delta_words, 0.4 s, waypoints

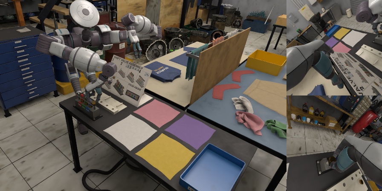R -293 810 1186, 0 100 1, -99 0 -15, 8, tips 20 37 153, 24 76 154, 9 56 79. L -50 597 1548, 0 100 0, -54 0 84, 119, tips 22 14 152, 30 -130 154, 6 -130 154. Base. Camera 941, 3 53 85, 100 -5 0

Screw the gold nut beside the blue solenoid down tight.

R down 1 near 1 tipaway 0 close 8t516532488i505473489m500500500 L down 1 near 1 tipaway 0 B500500500
